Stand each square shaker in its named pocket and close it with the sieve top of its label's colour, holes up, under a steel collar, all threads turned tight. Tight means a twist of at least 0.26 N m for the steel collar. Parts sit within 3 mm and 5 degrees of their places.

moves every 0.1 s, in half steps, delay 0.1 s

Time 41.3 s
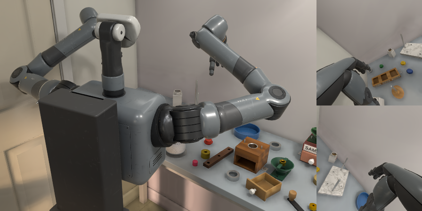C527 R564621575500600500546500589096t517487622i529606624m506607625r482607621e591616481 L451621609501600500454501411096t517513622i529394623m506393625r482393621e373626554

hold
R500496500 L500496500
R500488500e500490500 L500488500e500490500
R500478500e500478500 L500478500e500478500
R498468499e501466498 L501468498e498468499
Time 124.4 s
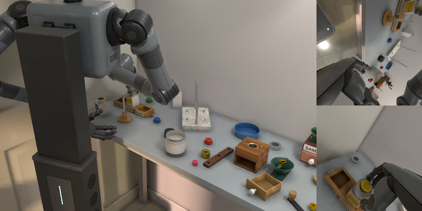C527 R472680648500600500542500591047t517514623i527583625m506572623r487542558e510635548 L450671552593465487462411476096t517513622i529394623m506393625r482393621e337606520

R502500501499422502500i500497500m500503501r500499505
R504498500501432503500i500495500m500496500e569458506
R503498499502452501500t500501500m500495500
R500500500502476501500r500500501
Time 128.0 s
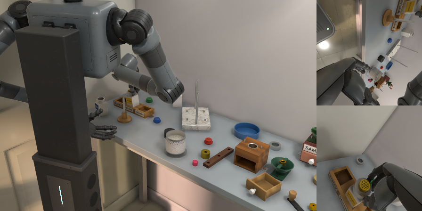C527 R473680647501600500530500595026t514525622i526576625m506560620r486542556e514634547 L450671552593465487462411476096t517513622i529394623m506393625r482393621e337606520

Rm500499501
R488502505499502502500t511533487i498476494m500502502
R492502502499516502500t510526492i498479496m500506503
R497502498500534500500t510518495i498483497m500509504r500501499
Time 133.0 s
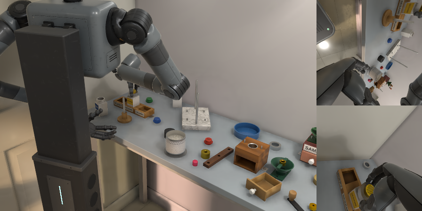C527 R471680648500600500509500600046t517513624i526576625m506576625r487540567e520630548 L450671553593465487462411476096t517513622i529394623m506393625r482393621e337606520

Rt502532493i499487497m500486495r500500497
Rt503541487i498481495m500481493
Rm500481493r500500497
Rt504540487i498480495m500479493r500500497
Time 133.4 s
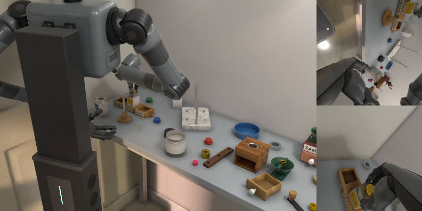C527 R471680648500600500509500600042t517517623i526575624m506576624r487540564e520630548 L450671552593465487462411476096t517513622i529394623m506393625r482393621e337606520

Rr500500497
R499500502t503533490i499483496m500482494r500500497
R499500502500504500500t503528493i499486497m500484496r500500497
R499500502500530500500
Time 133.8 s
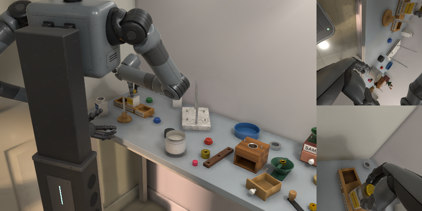C527 R471680648500600500509500600041t517517623i526575624m506576624r487540561e520630548 L450671552593465487462411476096t517513622i529394623m506393625r482393621e337606520

R496500502500554500500r500501498e449524507
R497500501500542500500t504531492i499485497m500483495r500501498
Rt507534490i499484496m500480493
R503500499500504500500t509538488i499483496m500478492r500501499
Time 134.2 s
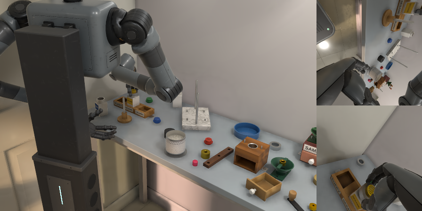C527 R470680649500600500535500594041t513517623i526573624m506576625r487541558e513634549 L450671553593465487462411476096t517513622i529394623m506393625r482393621e337606520

Rt510540487i499482496m500477492
R503500499500504500500r500501499
R502500501498516499500t511540486
R502500501498526499500
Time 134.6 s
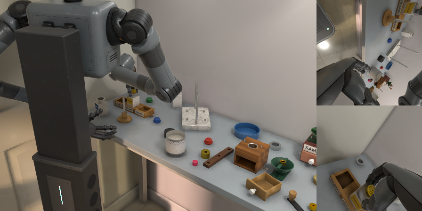C527 R470680649500600500536500593041t513517623i526573625m506576625r487542557e513634549 L450671552593465487462411476096t517513622i529394623m506393625r482393621e337606520

R502500501500520500500
R503500499500510500500
hold
R503500499
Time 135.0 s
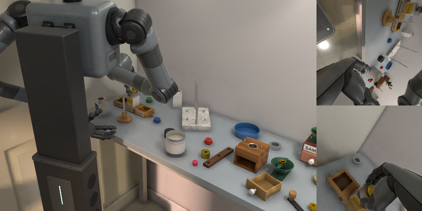C527 R470680649500600500546500589040t518518623i526572625m506576625r486542556e509635550 L450671553593464487462411476096t517513622i529394623m506393625r482393621e337606520

Rt504530492i499487497m500482495
Rt501511498i500496499m500494498
Rt500499500i500501500m500501500
Rt500499500i500501500m500501500
Rt501499500i500502500m500502500
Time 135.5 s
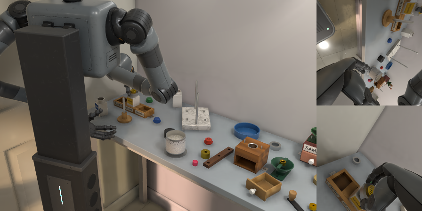C527 R470680649500600500547500588043t517516623i526573625m506578625r486542556e509635550 L450671553593465487462411476096t517513622i529394623m506393625r482393621e337606520

Rt500499500i500502500m500502500
Rt500495500i501506500m500505500r500499502
Rt499490500i501512500m500509500r500499505
Rt499486500i501515500m500514500r500499505
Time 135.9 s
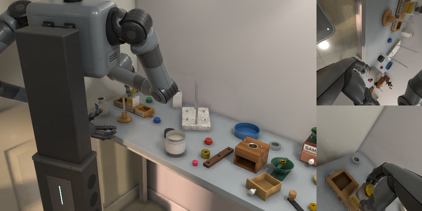C527 R470680649500600500547500588051t517512623i526578625m506581625r487542557e509635550 L450671552593465487462411476096t517513622i529394623m506393625r482393621e337606520

Rt500491500m500509500r500499505
Rt500496500m500504499r500499505
Ri500501500r500499505
Rt500501500
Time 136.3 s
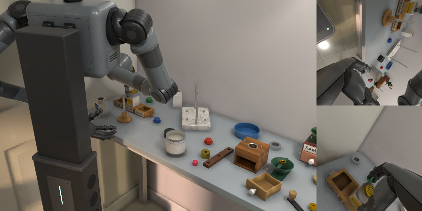C527 R470680649500600500547500588073t517502624i528591625m506592625r487540564e509635550 L450671552593465487462411476096t517513622i529394623m506393625r482393621e337606520

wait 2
R500498500
R500492500
R500472500
R504454500500502500500
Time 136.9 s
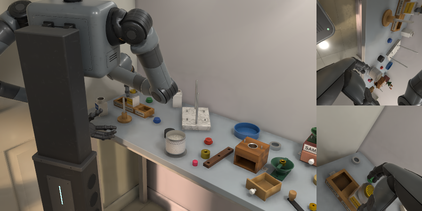C527 R470679649500600500547500588072t517502624i528591625m506591624r487540566e509635550 L450671553593465487462411476096t517513622i529394623m506393625r482393621e337606520

R527450505500512500500
R558460509500526500500
R590476514500544500500e507496509
R611492517498558499500e501496514
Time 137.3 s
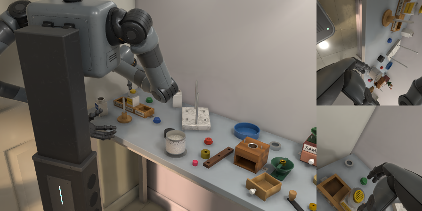C527 R476670650500600500555500583072t517502624i528591625m506591624r487540566e509635551 L450671552593465487462411476096t517513622i529394623m506393625r482393621e337606520

R621502519499570497500e491496523
R623504517499576497500e486494531
R621504519501576498500e487490541
R620506518500574500500e489484549
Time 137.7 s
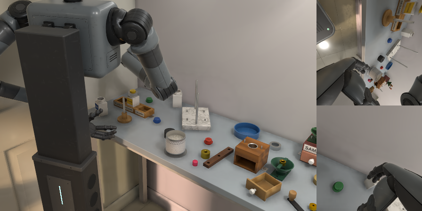C527 R501669653500600500588500547072t517502624i528591625m506591624r487540566e508634556 L450671552593465487462411476096t517513622i529394623m506393625r482393621e337606520

R614514516498564499500e496480549
R600520515499550497500
R568526510501534498500
R537528504501518498500
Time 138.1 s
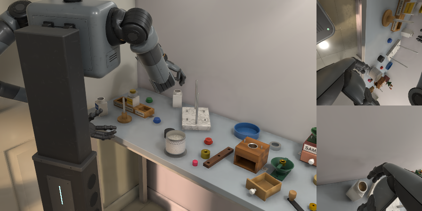C527 R525672657499600499600501502072t517502624i528591625m506591624r487540566e507630566 L450671553593465487462411476096t517513622i529394623m506393625r482393621e337606520

R513518501501508498500
hold
R500500500
hold
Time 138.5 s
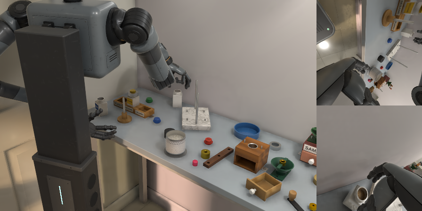C527 R530676657500600500600500492072t517502624i528591625m506591624r487540566e507629568 L450671552593465487462411476096t517513622i529394623m506393625r482393621e337606520

hold
hold
R500512500t500505500i500495500m500495500
R497526501
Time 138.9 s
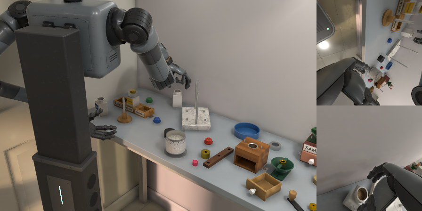C527 R530676657500600500600500493072t517502624i528591625m506591624r487540566e507629568 L450671553593465487462411476096t517513622i529394623m506393625r482393621e337606520

R497540501500502500500t500505500m500495500
R499546502t500505500i500495500m500495500
R500546500t500505500i500495500m500495500
R500538500t500504500i500495500m500495500
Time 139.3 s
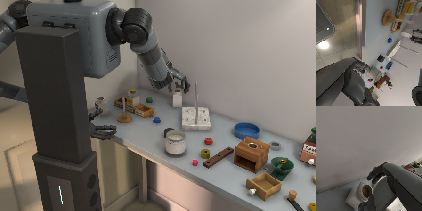C527 R530684658500600500600500492061t517508624i527585625m506586624r487540566e505629568 L450671553593465487462411476096t517513622i529394623m506393625r482393621e337606520

R498524499t500504500i500495500m500495500
R498512499t500504500i500495500m500495500
Rt500504500i500495500m500495500
Rt500504500i500495500m500495500
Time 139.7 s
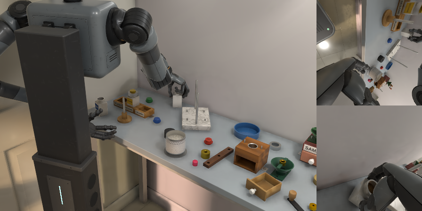C527 R530689657500600500600500492050t517513624i526579625m506579624r487540566e504629569 L450671553593465487462411476096t517513622i529394623m506393625r482393621e337606520

R500500500t500499500i500499500m500500501
Rt500510499i500496499m500497499r500500499
Rt501520497i499492499m500492498r500500497
Rt502528494i499488498m500488496
R500496500500498500500t502526495i499488498r500500497
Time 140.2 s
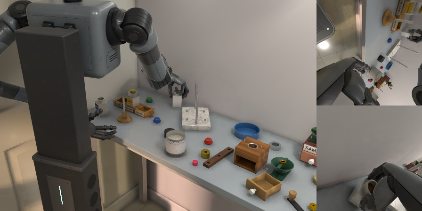C527 R530690657500600500600500492045t517515623i526576625m506577624r487540565e504629569 L450671553593465487462411476096t517513622i529394623m506393625r482393621e337606520

R498480499500490500500t503527494i499485497m500486496r500500497
R493464496500476500500r500500497
R481460489500450500500r500500497e538514444
R468464483500426500500r500500497e552514424
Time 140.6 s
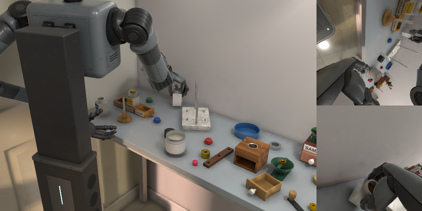C527 R529686657500600500600500500043t517516624i526576625m506576624r487540561e506630566 L450671553593465487462411476096t517513622i529394623m506393625r482393621e337606520

R463474480500414500500e556508417
R463482480500412500500e556496422
R465486481500412500500r500501498e559486428
R465488484501412503500e562476439
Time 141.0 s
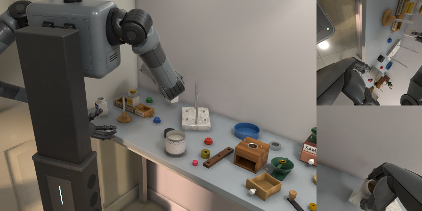C527 R522680653501600500583500556043t517516624i526576625m506576624r487540559e517632549 L450671552593465487462411476096t517513622i529394623m506393625r482393621e337606520

R467492485501410503500e565466450
R469492486501410503500r500502499e565454464
R470492484499410502500e566444479
R471490485502410501500e566436495
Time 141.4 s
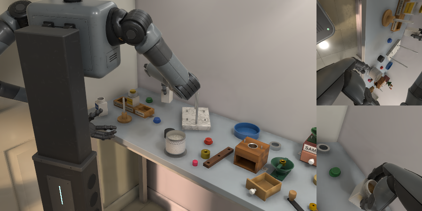C527 R515679650500600500531500595043t517516624i526576625m506576624r487542557e531625538 L450671553593465487462411476096t517513622i529394623m506393625r482393621e337606520

R471492485501410503500e566428511
R472492488501412503500e560422529
R472492488501412503500e546422544
R475492487499412502500e531434553
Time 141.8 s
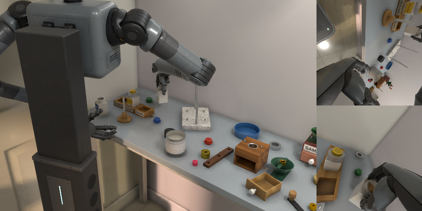C527 R509677646501600500465500594043t517516624i526576625m506576624r486543556e544610540 L450671553593465487462411476096t517513622i529394623m506393625r482393621e337606520

R475490487499412502500e515454558
R472490488499412502500
R469488489501410503500
R468490488501410503500
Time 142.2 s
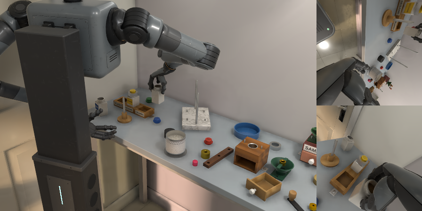C527 R503676643501600500415501553043t517516624i526576625m506576624r486543556e548601551 L450671553593465487462411476096t517513622i529394623m506393625r482393621e337606520

R468490488499412502500
R466490487497412501500
R463492485499410502500
R461496484500412500500
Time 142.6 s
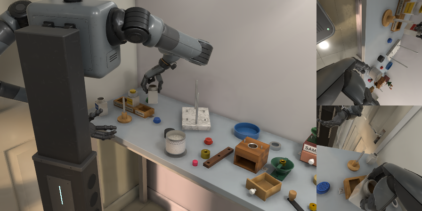C527 R496675640500600500401500490043t517516624i526576625m506576624r486543556e542601564 L450671552593465487462411476096t517513622i529394623m506393625r482393621e337606520

R459502483500418500500
R462508482498426499500e460498555
R475516487498448499500e467498541
R487520495500468500500
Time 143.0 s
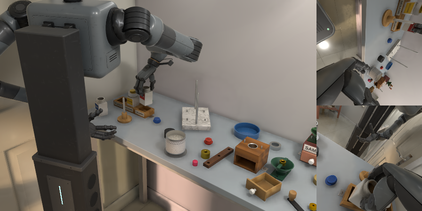C527 R488676636500600500425500434043t517516624i526576625m506576624r486543556e534602576 L450671553593465487462411476096t517513622i529394623m506393625r482393621e337606520

R495516497500486500500
hold
R500498500500500500500
hold
